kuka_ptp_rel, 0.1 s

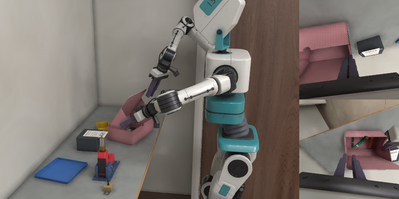R joints 131 10 -118 111 97 -68 119, 453 -45 229, 43 -13 -89, 40 91 6, 20. L joints 80 48 -109 119 7 -54 91, 561 131 107, 81 -24 -54, 28 96 0, 2. Torso joints 374. Base. Camera 75 1701 757, 20 -93 -30, -98 -21 0

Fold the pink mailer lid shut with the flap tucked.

R: PTP_REL {A1 0.62, A2 -0.53, A3 1.15, A4 -3.61, A5 4.10, A6 -1.32, A7 5.16}
R: GRIP(59.8)
L: PTP_REL {A1 -0.05, A2 0.01, A3 0.00, A4 -0.02, A5 -0.07, A6 0.03, A7 0.03}
L: GRIP(0.0)
